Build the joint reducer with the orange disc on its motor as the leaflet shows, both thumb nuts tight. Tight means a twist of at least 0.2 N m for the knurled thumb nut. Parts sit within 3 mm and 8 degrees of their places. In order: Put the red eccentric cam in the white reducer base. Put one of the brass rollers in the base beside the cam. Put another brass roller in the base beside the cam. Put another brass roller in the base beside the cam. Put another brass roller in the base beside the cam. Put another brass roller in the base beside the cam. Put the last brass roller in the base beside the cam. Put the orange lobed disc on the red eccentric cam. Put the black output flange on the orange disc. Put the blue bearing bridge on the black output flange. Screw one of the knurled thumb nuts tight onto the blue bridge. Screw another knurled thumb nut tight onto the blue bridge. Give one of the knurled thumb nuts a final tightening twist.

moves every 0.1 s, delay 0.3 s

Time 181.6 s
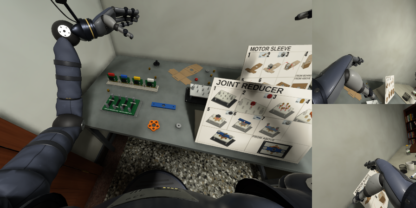C551 R609518345499540592594469515096t515488623i521606624m504606625r487607622l472604602e637552255 L477536373597524498490533406096t515512623i521394624m504394625r487393622l472396602e419594300

hold
R500498500e500498500 L500498500
R500492500e500493500 L500493500e500493500
R500485500e500486500 L500486499e500486500
R499480500e499486506 L500479499e500480501
R499475499e497492516 L500474499e500476502
R500475500e498488512 L500476500e500477502
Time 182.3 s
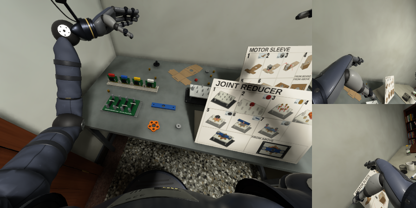C551 R609518345499540592594469515096t515488623i521606624m504606625r487607622l472604602e637553255 L477536373597524498490533406096t515512623i521394624m504394625r487393622l472396602e419595300

R500480501e500481501 L500481501e500480500
R500480500e500480499 L500480500e500480500
R500479499e500480500 L500479499e500480500
R500480499e500480500 L500480499e500481500
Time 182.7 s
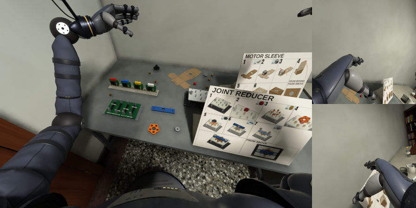C551 R609516345499540591594469515096t515488623i521606624m504606625r487607622l472604602e636556259 L477534373597524498490533406096t515512623i521394624m504394625r487393622l472396602e419594300

R500482500e500480499 L500482500e500481500
R499482500e500480499 L499481500e500481500
R499480500e500481501 L499481500e500481500
R500480500e500481500 L500481500e500481500
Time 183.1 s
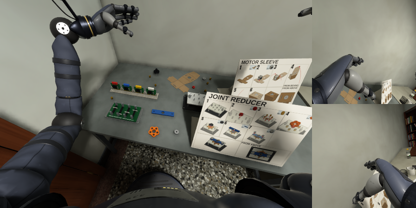C551 R609516345499540591594469515096t515488623i521606624m504606625r487607622l472604602e636556259 L477534373597524498490533406096t515512623i521394624m504394625r487393622l472396602e419594300

R500484500e501477493 L500483500e500482499
R500489500e503471483 L500489500e500487497
hold
hold
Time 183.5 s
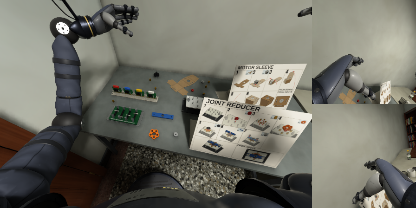C551 R609516345499540592594469515096t515488623i521606624m504606625r487607622l472604602e636556259 L477534373597524498490533406096t515512623i521394624m504394625r487393622l472396602e419594300

hold
L500499501
hold
B501500499
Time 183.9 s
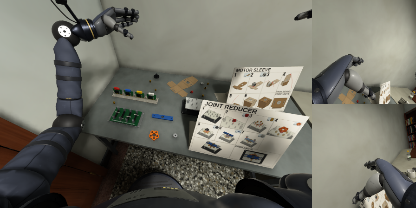C551 R609518345499540592594469515096t515488623i521606624m504606625r487607622l472604602e637552255 L477536373597524498490533406096t515512623i521394624m504394625r487393622l472396602e419594300

B504500492
B511500479
R501501501 L502501502 B518499464
L503501503 B525499452
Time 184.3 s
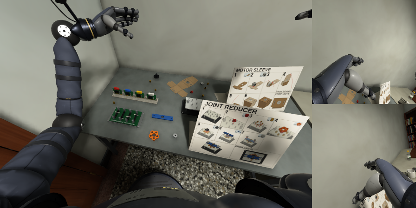C551 R609518345499540592594469515096t515488623i521606624m504606625r487607622l472604602e637552255 L477536373597524498490533406096t515512623i521394624m504394625r487393622l472396602e418594300

R503501501 B530498443
L502500501 B534498436
B537498431
B538498429
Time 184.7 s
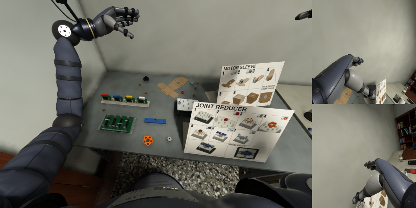C551 R609518345499540592594469515096t515488623i521606624m504606625r487607622l472604602e636551255 L477536373597524498490533406096t515512623i521394624m504394625r487393622l472396602e417594296

B538497428
B536498432
B532498440
B527498448
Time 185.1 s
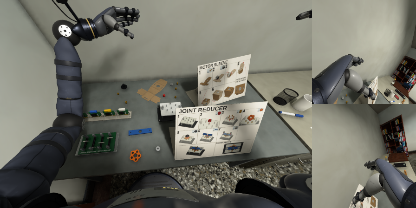C551 R609518345499540592594469515096t515488623i521606624m504606625r487607622l472604602e637550254 L478536373597524498490533406096t515512623i521394624m504394625r487393622l472396602e417594295

B521499459
L498499498 B515499474
R498499499 B508499486
L497499498 B502500492
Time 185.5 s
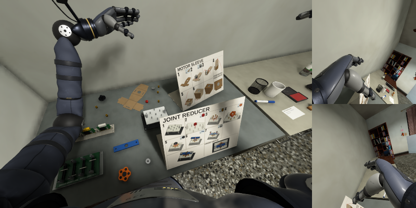C551 R609518345499540591594469515096t515488623i521606624m504606625r487607622l472604602e637550253 L478536373597524497490533406096t515512623i521394624m504394625r487393622l472396602e418594297

B499500485
B499500470
L503499499 B500500455
R503501500 L504500501 B500500444
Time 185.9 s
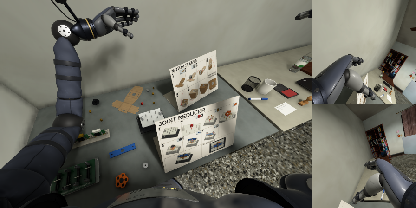C551 R609518345498540591594469515096t515488623i521606624m504606625r487607622l472604602e637551254 L477536373597524498490533406096t515512623i521394624m504394625r487393622l472396602e418594299

R502501500 L503500501 B500500436
B500500431
L500499498 B500500429
R500499499 B500500430
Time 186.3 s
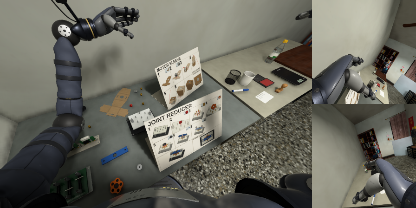C551 R609518345499540591594469515096t515488623i521606624m504606625r487607622l472604602e636551257 L477536373597524498490533406096t515512623i521394624m504394625r487393622l472396602e417594297

B500500435
B500500442
B500500452
B500500465
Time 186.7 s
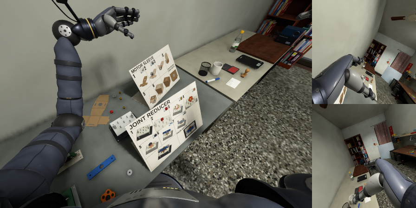C551 R609518345499540592594469515096t515488623i521606624m504606625r487607622l472604602e636550256 L478536373597524498490533406096t515512623i521394624m504394625r487393622l472396602e417594298

R498500500 L498500500 B500500479
R498500501 L497500500
R498500502
L498500500
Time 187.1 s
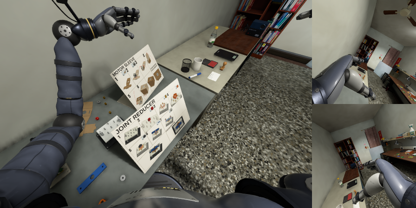C551 R609518345498540592594469515096t515488623i521606624m504606625r487607622l472604602e637550253 L478536373597524498490533406096t515512623i521394624m504394625r487393622l472396602e418594299

hold
hold
hold
hold
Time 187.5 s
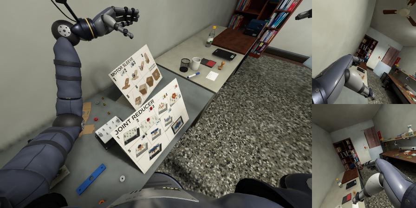C551 R609518345499540592594469515096t515488623i521606624m504606625r487607622l472604602e637552254 L477536373597524498490533406096t515512623i521394624m504394625r487393622l472396602e419594300

hold
hold
Li501500500r500513502l500503502
Li502500500m501500500r501546492l502524507
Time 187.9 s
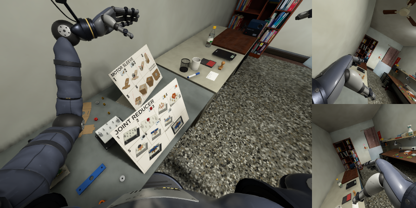C551 R609518345499540592594469515096t515488623i521606624m504606625r487607622l472604602e637552254 L477536373597524498490533406096t515512623i521394624m504394625r487393622l472396602e419594300

Lm502500500r502562468l506556494
Li502500500r502552450l507562465
Lr501522455l504540454
Lr501505476l502511463
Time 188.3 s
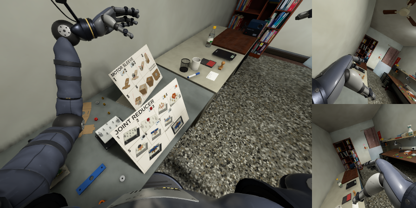C551 R609518345499540592594469515096t515488623i521606624m504606625r487607622l472604602e637552254 L477536373597524498490533406096t515512623i522395624m504394625r488423620l473410608e419594300

Ll501500487
Lt500499501i500503501m500502500r501500495l501499494
L493500498500501501500t500490501i500513501m500510500
L484499495500502502500t500489501i500515501m500512500
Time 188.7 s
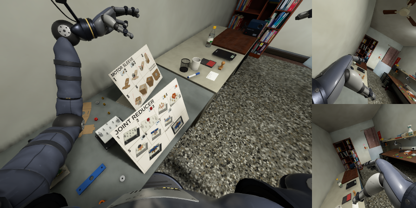C551 R609518345499540592594469515096t515488623i521606624m504606625r487607622l472604602e637552254 L477536373597524498490533406096t515512623i524395624m506394625r490460570l478462563e419594300

L473499491500503504500t500485501i500512500m500512500
L463499488501505506500t500487500i500510499m500512500
L455499486501507508500t500487500i500511500m500512500
L452499485501509510500t500487500i500512500m500512500
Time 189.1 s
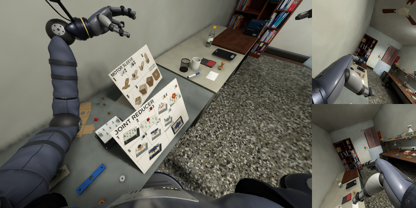C551 R609518345499540592594469515096t515488623i521606624m504606625r487607622l472604602e637552254 L472536371597526496487533406081t515503624i524408626m506404625r490460566l479461559e416594299

L453506485502510511500t500489500i500505500m501512500
L456515486503510512500t500497500i500505500m501505500
L461525488503511513500t500498500i500503500m500505500
L466531490504512513500i500502500m500501500
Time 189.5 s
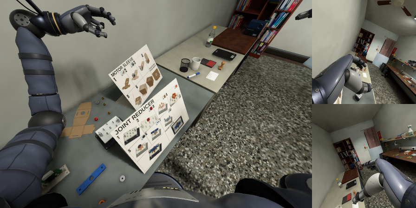C551 R609518345499540592594469515096t515488623i521606624m504606625r487607622l472604602e637552254 L453536365591538486472532409052t515487624i524421625m506418625r490460566l479461559e406588297

L472536491504512513500t500488498i499505499m500506498r500500498l500500499
L476538492505511513500t500498500i500501500m500501500r499500500l500500501
L479539493506511512500
L480539494507511511500r500500501l500500501e487498490
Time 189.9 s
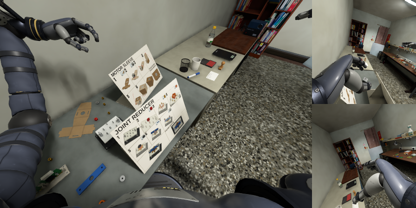C551 R609518345499540592594469515096t515488623i521606624m504606625r487607622l472604602e637552254 L436549359579556474452529417044t515484624i524424625m506424625r490460566l479461559e397583295

L482539494510509508500i500499500e486503486
L483537493512507505500
L486538493512508504500
L486541494511509506500e491507487
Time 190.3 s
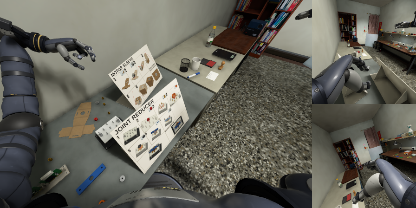C551 R609518345499540592594469515096t515488623i521606624m504606625r487607622l472604602e637552255 L426567355563571469434527429041t515481624i524425625m506425625r490460566l479461560e392582291

L486543495511510508500e490504487
L487543495511510509500
L487545494511510509500
L487546494511510508500
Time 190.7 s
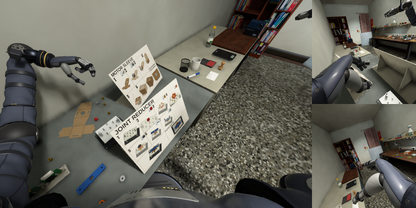C551 R609518345499540592594469515096t515488623i521606624m504606625r487607622l472604602e637551254 L419585353553581475424533444042t515482624i524425625m506425625r490460566l479461560e389587285

L487547494511510507500
L486548494511510508500
L486548494510510509500
L486548494509510510500
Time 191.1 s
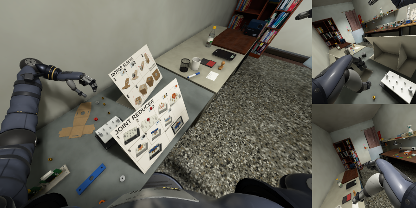C551 R609518345499540592594469515096t515488623i521606624m504606625r487607622l472604602e637552254 L412606350539590482413530462042t515482624i524425625m506425625r490460566l479461560e387590280

L487547494509509511500
L488546494508508513500
L489541495506507513500
L490536495505506512500
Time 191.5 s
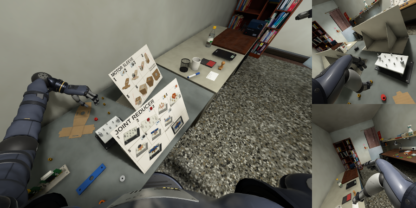C551 R609518345499540592594469515096t515488623i521606624m504606625r487607622l472604602e637552254 L406628348524597491404522480042t515482624i524425625m506425625r490460566l479461560e387595277

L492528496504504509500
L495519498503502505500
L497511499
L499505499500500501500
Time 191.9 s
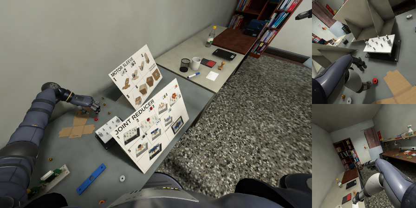C551 R609518345499540592594469515096t515488623i521606624m504606625r487607622l472604602e637552254 L400645346505600498401505491042t515482624i524425625m506425625r490460566l479461560e387598273

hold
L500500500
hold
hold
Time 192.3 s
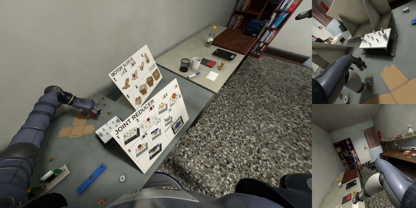C551 R609518345499540592594469515096t515488623i521606624m504606625r487607622l472604602e637552254 L399650346502600500400502492042t515482624i524425625m506425625r490460566l479461560e388599271

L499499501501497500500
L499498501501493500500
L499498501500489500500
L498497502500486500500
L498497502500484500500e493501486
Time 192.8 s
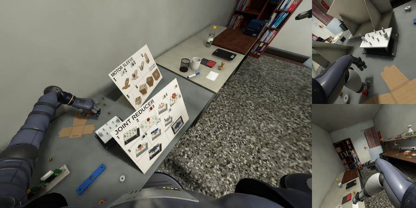C551 R609518345499540592594469515096t515488623i521606624m504606625r487607622l472604602e637552254 L399650346502600500401502489042t515482624i524425625m506425625r490460566l479461560e387600271

L498498502500482500500
L498498501500482500500
L498498501500482500500
L498498502500482500500
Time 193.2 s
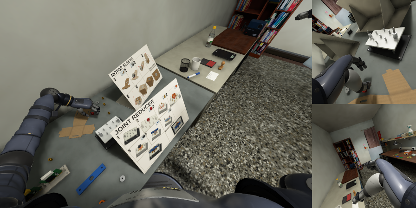C551 R609518345499540591594469515096t515488623i521606624m504606625r487607622l472604602e637552254 L398649347501600500406501467042t515482624i524425625m506425625r490460566l479461560e385601266

L499498502500482500500
L499498502501482499500
L498499501501482500500
L498498501500482500500
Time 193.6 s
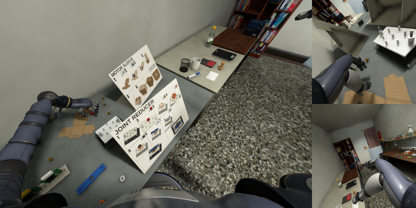C551 R609518345499540592594469515096t515488623i521606624m504606625r487607622l472604602e637551254 L397648348501600501418501442042t515482624i524425625m506425625r490460566l479461560e383602259

L499498502500482500500
L499499502500482500500
L499499501500483500500
L499499501500483500500
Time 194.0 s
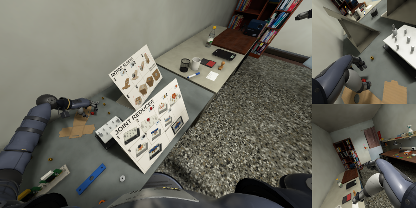C551 R609518345499540592594469515096t515488623i521606624m504606625r487607622l472604602e637551254 L396647348501600501438502422042t515482624i524425625m506425625r490460566l479461560e382604253

L498499502500482500500
L499499502500482500500
L499499501500482500500
L499499502500482500500
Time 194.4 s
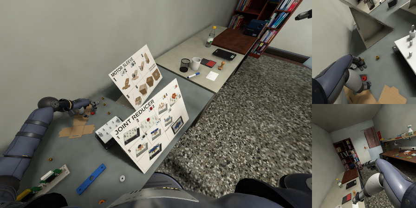C551 R609518345499540592594469515096t515488623i521606624m504606625r487607622l472604602e637551254 L396647349501600502461502408042t515482624i524425625m506425625r490460566l479461560e382605249

L499499502500482500500
L499499502500482500500
L498500501500482501500
L498500502500482501500
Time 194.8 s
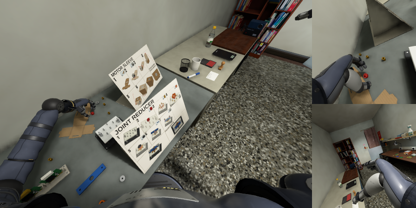C551 R609518345499540592594469515096t515488623i521606624m504606625r487607622l472604602e637551254 L395646350501600502488502401042t515482624i524425625m506425625r490460566l479461560e384608247

L499501502500482500500
L499500502500482500500
L498500501500482500500
L499501502500482500500
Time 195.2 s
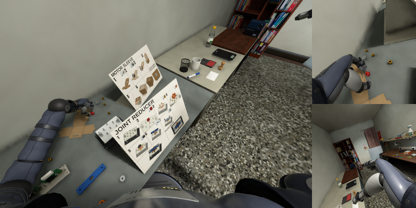C551 R609518345499540592594469515096t515488623i521606624m504606625r487607622l472604602e637551254 L394646351500600502516502401042t515482624i524425625m506425625r490460566l479461560e388612247

L499501502500482500500
L499501502500483501500
L499501502499483501500
L499501501499482500500
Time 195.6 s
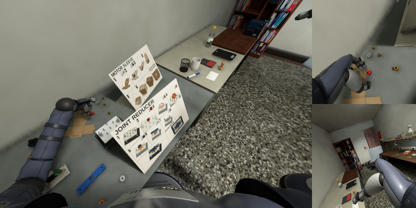C551 R609518345499540592594469515096t515488623i521606624m504606625r487607622l472604602e637551254 L393646352500600502546502411042t515482624i524425625m506425625r490460566l479461560e396617250

L499502501500482500500
L499502502500482500500
L499501502500482500500
L498502502500482501500
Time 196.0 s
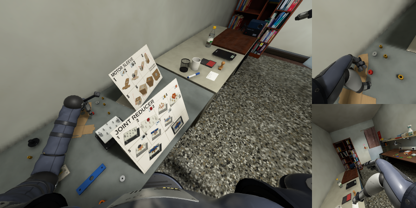C551 R609518345499540592594469515096t515488623i521606624m504606625r487607622l472604602e637551254 L393647352499600502566502425042t515482624i524425625m506425625r490460566l479461560e400619254

L498502502500482501500
L499501502499482500500
L499501502499483500500e510499516
L498502502500483500500
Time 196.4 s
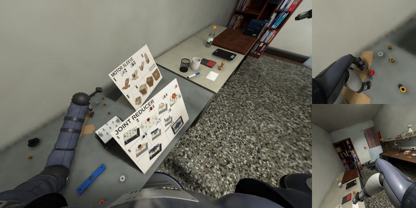C551 R609518345499540592594469515096t515488623i521606624m504606625r487607622l472604602e637551254 L392648353498600502584502446042t515482624i524425625m506425625r490460566l479461560e407621260

L498502502500482500500
L498502502500482500500
L498503502500482500500
L498502502500484500500
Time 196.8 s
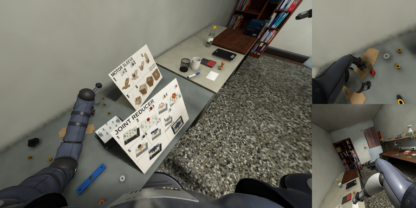C551 R609518345499540592594469515096t515488623i521606624m504606625r487607622l472604602e637552255 L392648354499600501596502471042t515482624i524425625m506425625r490460566l479461560e412621266

L498502502500486500500
L499502502500490500500
L499501501500494501500
L499500500500496500500
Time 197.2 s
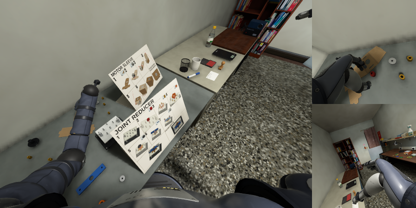C551 R609518345499540592594469515096t515488623i521606624m504606625r487607622l472604602e637552255 L391649354499600501600501496042t515482624i524425625m506425625r490460566l479461560e418619273

hold
hold
hold
L499497501499497500500
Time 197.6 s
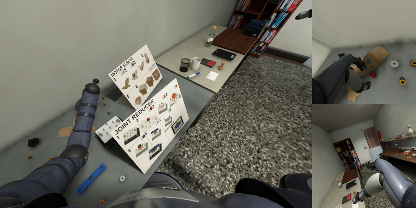C551 R609518345499540592594469515096t515488623i521606624m504606625r487607622l472604602e637552255 L390649355499600500600501506042t515482624i524425625m506425625r490460566l479461560e420618277

L499493502500494500500
L498492503500491500500
L497494503500489500500
L497499503500488501500
L498506502500489500500
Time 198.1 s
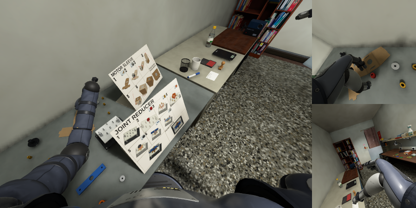C551 R609518345499540592594469515096t515488623i521606624m504606625r487607622l472604602e637552255 L390648356499600500599501512042t515482624i524425625m506425625r490460566l479461560e421617279

L499507502500492500500
L499506501500495500500
L499503501
L499501501500499500500
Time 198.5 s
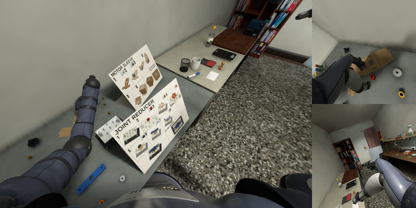C551 R609518345499540592594469515096t515488623i521606624m504606625r487607622l472604602e637552255 L389648357499600500596501529042t515482624i524425625m506425625r490460566l479461560e423614284

L500500500
hold
hold
hold
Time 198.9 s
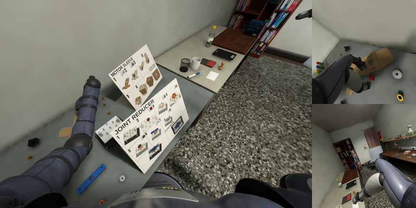C551 R609518345499540592594469515096t515488623i521606624m504606625r487607622l472604602e637552255 L389649357499600500595502532042t515482624i524425625m506425625r490460566l479461560e424612286

L500508500t500495500i500505500m500505500
L501516500
L501519500t500495500m500505500
L500519500t500496500i500505500m500505500
L500515500t500496500m500505500
L500510500t500496500i500505500m500505500
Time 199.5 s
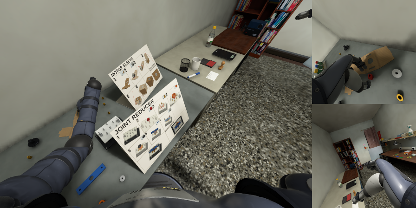C551 R609518345499540592594469515096t515488623i521606624m504606625r487607622l472604602e637552255 L389653357498600499595502532035t515479624i524428625m506428625r490460566l479461560e424613285

L500505500t500496500i500505500m500505500
Lt500496500i500505500m500505500
Lt500495500i500505500m500505500
Lt500495500i500506500m500505500
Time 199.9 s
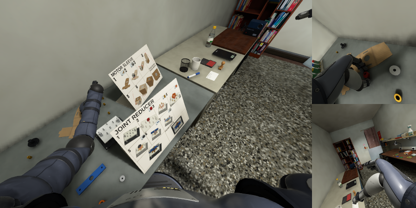C551 R609518345499540592594469515096t515488623i521606624m504606625r487607622l472604602e637552255 L389660357498600499595502532025t515474624i524433625m506434625r490460566l479461560e425613285

Lt500495500i500506500m500505500
Lt499500500i500506500m500500499
Lt500496499i500503499m500502499
Lt500490497i499505498m500505498r500500499l500500498
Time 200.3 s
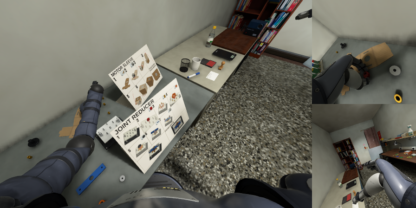C551 R609518345499540592594469515096t515488623i521606624m504606625r487607622l472604602e637552255 L389660357498600500595502532016t516470625i524437626m506439626r490460566l479461560e425613285

Lt501484495i499506497m500507497r500500497l501500497
Lt501483495i498508497m499508497
L500500500t501485495r500500497l501499497
L500493500500502500500r500500497
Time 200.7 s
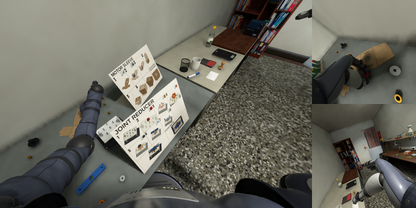C551 R609518345499540592594469515096t515488623i521606624m504606625r487607622l472604602e637552255 L389660357498600500595502532015t515469625i524439626m506440626r490460566l479461560e425613285

L500486499500504500500l501500498
L502484498500508500500r500500497l500500498
L504487497500513501500e491508486
L507489495499517502500r500500497l500500498
